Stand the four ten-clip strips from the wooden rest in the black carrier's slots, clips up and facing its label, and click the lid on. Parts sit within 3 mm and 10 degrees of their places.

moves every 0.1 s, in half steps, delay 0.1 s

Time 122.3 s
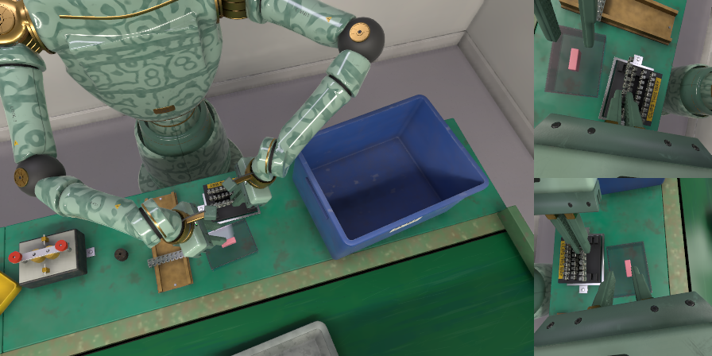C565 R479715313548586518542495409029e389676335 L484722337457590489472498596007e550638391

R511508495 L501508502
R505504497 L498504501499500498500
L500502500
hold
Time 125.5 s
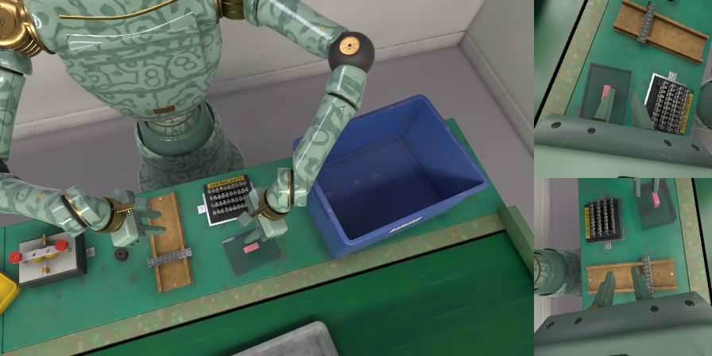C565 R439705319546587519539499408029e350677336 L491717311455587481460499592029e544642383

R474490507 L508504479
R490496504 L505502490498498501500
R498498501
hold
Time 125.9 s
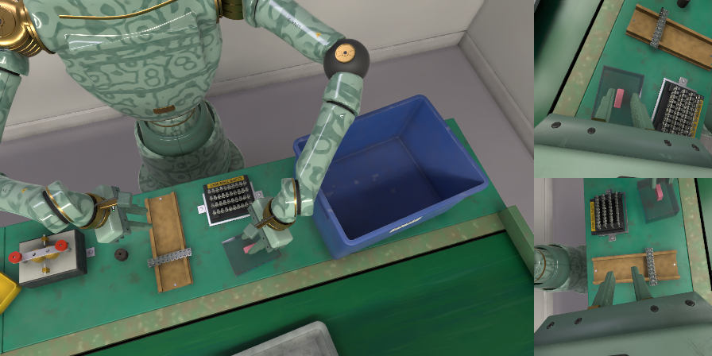C565 R436704320546587519539500408029e347677336 L493718308454586479459500591029e543644382

L498498501
hold
L498500501
L500510500
L503520501500502500500
L504524500
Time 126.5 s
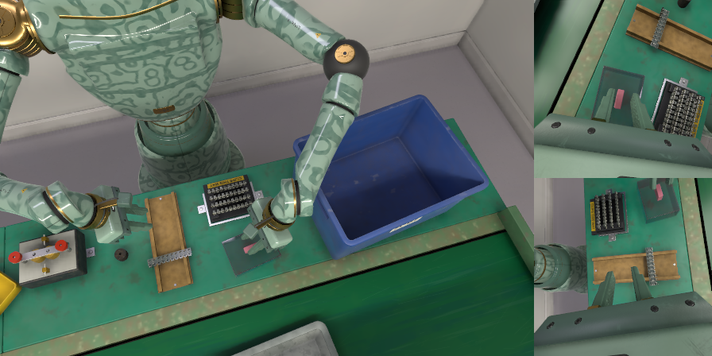C565 R436704320546587519539500408029e347677336 L493720308454586479459500591029e543645381

L503524498
L500518500
L500510500
L500506500
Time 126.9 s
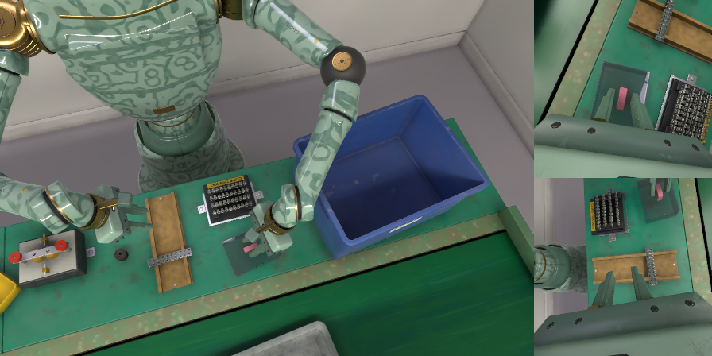C565 R436704319546587519539500408029e347676336 L493724308454586480459500591029e542648381

L501504502
L499502503
hold
hold
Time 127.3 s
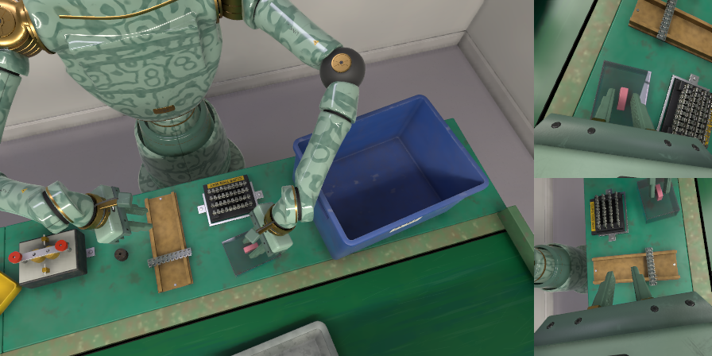C565 R436704320546587519539500408029e347676336 L493725308454586479459500591029e542648381

L500500500502500499478
hold
L499502503
hold
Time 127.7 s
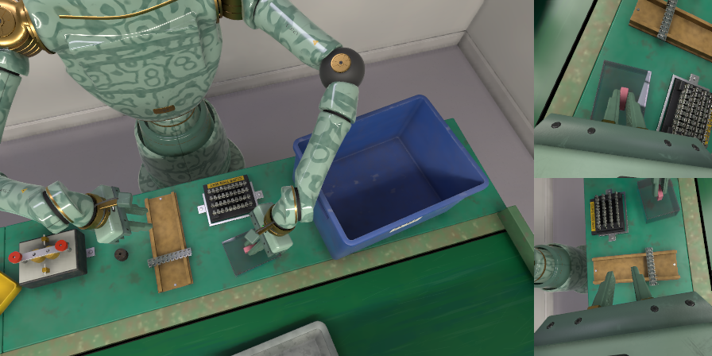C565 R436704320546587519539500408029e347677336 L493725307454587480459500591012e542648381

L498492504
L497478507
L494456513498502501500
L488438529498504501500
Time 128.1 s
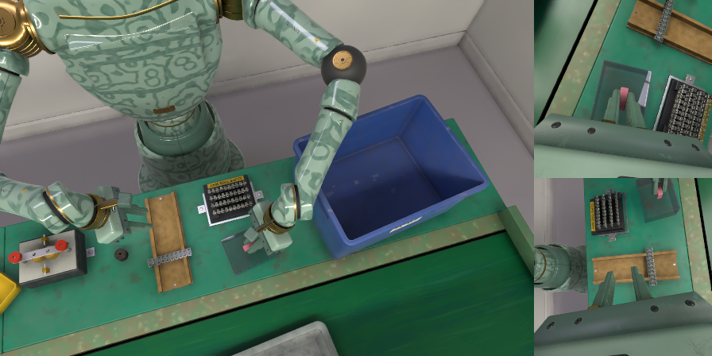C565 R436704319546587520539500408029e347677336 L493721309454586480460500592012e543645382

L477440550500508500500
L469458571500510500500e525460532
L464478586500510500500e525466536
L459490597500512500500
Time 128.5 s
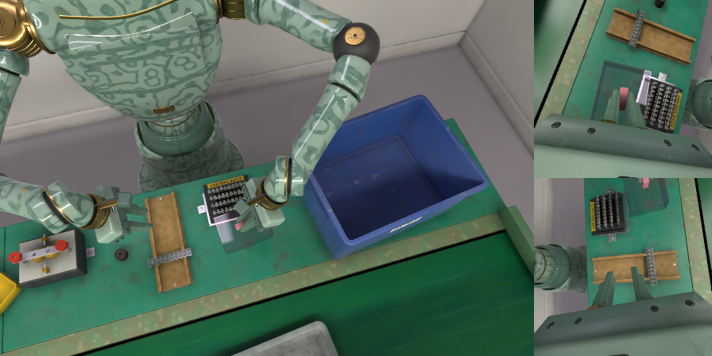C565 R436704319546587520539500408029e347677336 L487711323453586482465501594012e549636389

L460502594501512502500
L464516582501510502500
L473520562503508501500
L485518536502506499500
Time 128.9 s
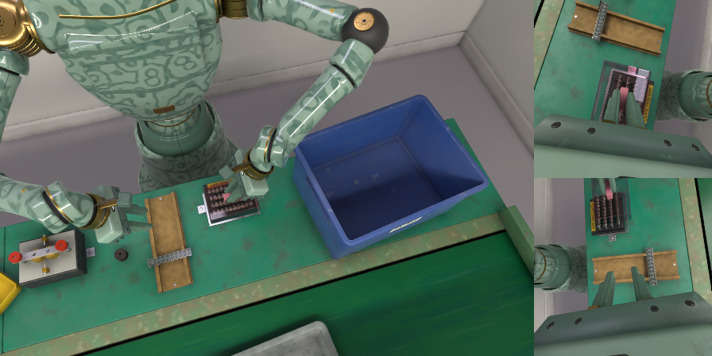C565 R436704320546587520539500408029e347676336 L479714340451586486472500596012e552636394

L493514516
L498510504
L500504500
hold
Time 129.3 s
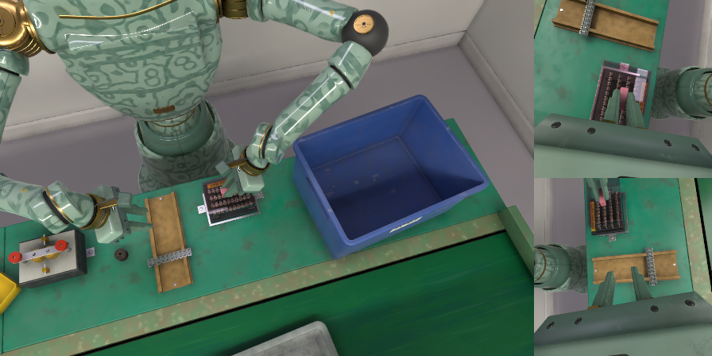C565 R436704320546587519539500408029e347676336 L478716342452586487474500596012e552637394

hold
L499504503498498501500
L500512504
L499518503
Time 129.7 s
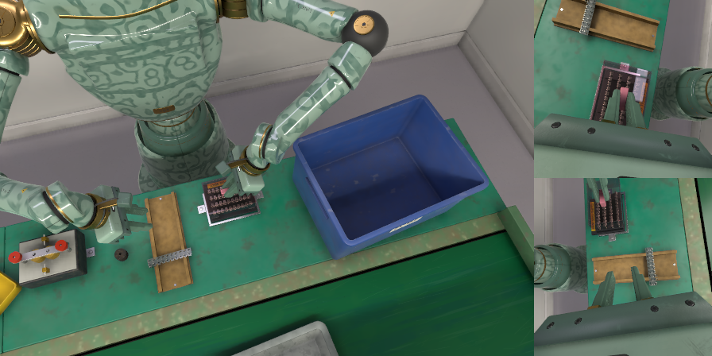C565 R436704320546587519539500408029e347676336 L478718342451586486473500596012e552637394

L498520501
L498516501
L501512502
L501512502
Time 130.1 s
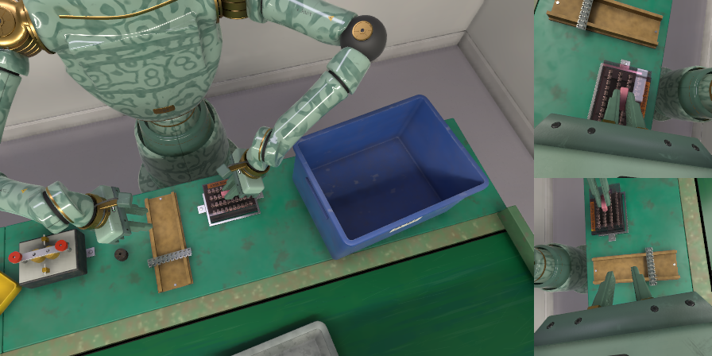C565 R436703320546587519539500408029e347676336 L478721342451586486473500596012e552639393

L501518502
L501522502
L504524502e498510497
L504520502
